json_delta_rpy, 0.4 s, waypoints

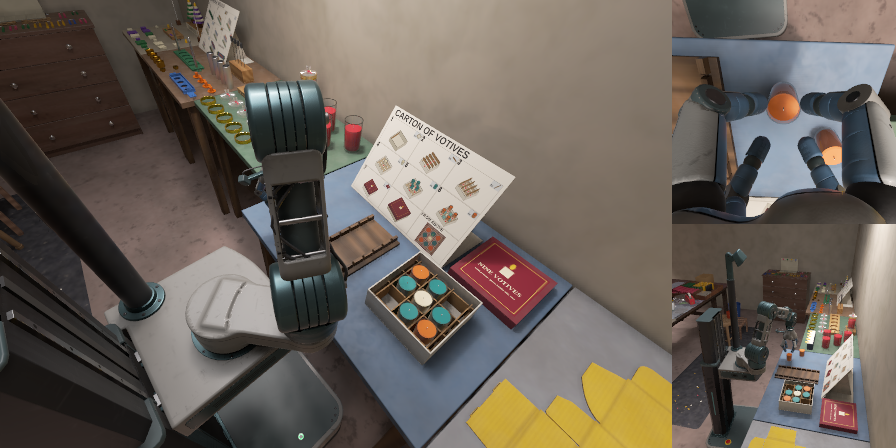R 338 199 106, 0 0 -100, 76 66 0, 53, tips 0 -36 158, 36 0 157, 0 36 157, -36 0 158. Base. Camera 18 -337 694, 48 49 -73, 74 -67 4

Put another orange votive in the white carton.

{"arm": {"position": {"x": 1.9, "y": -0.2, "z": -21.5}, "rotation": {"roll": 0.1, "pitch": 0.0, "yaw": 0.5}, "grip": 0.39, "thumb": {"thumb_x": 0.0, "thumb_y": -4.0, "thumb_z": 0.0}, "index": {"index_x": 4.0, "index_y": 0.0, "index_z": 0.0}, "middle": {"middle_x": 0.0, "middle_y": 5.0, "middle_z": 0.0}, "ring": {"ring_x": -5.0, "ring_y": 0.0, "ring_z": 0.0}}, "base": {"forward": 0.1, "left": 0.0, "turn_left": 0.0}}
